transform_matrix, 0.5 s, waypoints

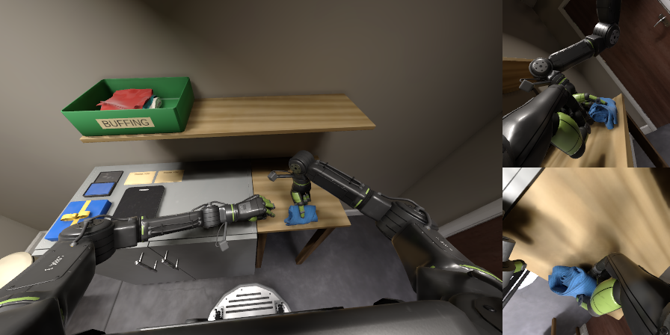R 386 -223 838, -75 -14 -64, 66 -9 -75, 7, tips 15 32 124, 16 63 125, 7 45 63, -10 43 56, -22 42 51. L 379 -106 862, 11 -73 -67, -8 67 -74, 0, tips 21 -44 80, 17 -47 124, 6 -43 74, -10 -40 66, -22 -38 60. Base. Camera 102 -7 1441, 66 -5 -75, -8 -100 0
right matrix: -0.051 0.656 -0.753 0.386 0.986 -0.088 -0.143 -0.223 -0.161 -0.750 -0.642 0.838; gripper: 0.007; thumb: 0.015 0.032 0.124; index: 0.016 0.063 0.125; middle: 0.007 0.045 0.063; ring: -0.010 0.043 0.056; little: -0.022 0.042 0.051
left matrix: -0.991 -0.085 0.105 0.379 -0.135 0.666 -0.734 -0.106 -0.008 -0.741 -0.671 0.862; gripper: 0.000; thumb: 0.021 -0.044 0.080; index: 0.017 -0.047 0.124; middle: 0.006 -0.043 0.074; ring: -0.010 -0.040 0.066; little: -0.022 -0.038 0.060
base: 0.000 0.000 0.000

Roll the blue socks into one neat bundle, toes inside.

right matrix: -0.052 0.652 -0.756 0.386 0.999 0.023 -0.049 -0.224 -0.015 -0.758 -0.653 0.838; gripper: 0.000; thumb: 0.016 0.041 0.121; index: 0.017 0.054 0.122; ring: -0.010 0.043 0.055; little: -0.021 0.042 0.051
left matrix: -0.991 -0.083 0.107 0.389 -0.135 0.664 -0.736 -0.142 -0.010 -0.743 -0.669 0.881; thumb: 0.021 -0.045 0.081; index: 0.017 -0.049 0.125; middle: 0.006 -0.044 0.074
